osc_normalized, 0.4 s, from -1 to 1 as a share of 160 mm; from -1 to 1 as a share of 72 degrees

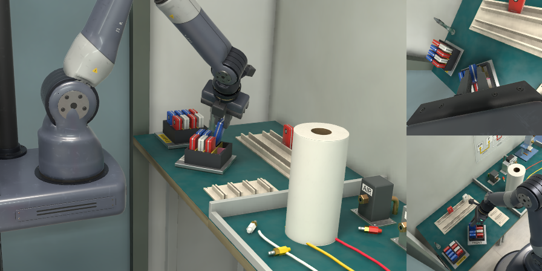R 475 97 115, 21 55 -81, 71 -66 -26, 15. Base. Camera -234 -1405 677, 38 86 -34, 92 -39 3

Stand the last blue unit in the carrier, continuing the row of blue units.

[0.005, -0.003, -0.015, -0.005, -0.013, 0.000, 0.79, 0.000, 0.000, 0.000]
